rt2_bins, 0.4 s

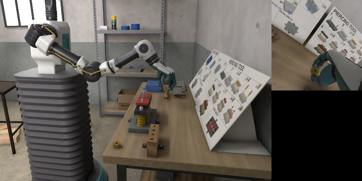R 683 -185 123, 1 0 -100, 100 -4 1, 19, tips 14 28 125, 25 62 126, 6 62 125, -9 41 57, -21 41 52. Base. Camera 705 -1207 411, -16 95 -28, 99 16 -1

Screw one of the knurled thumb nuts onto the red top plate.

0 107 107 141 128 127 182 243 128 129 127 127 127 127 128 127 127 128 130 127 128 129 127 128 128 128
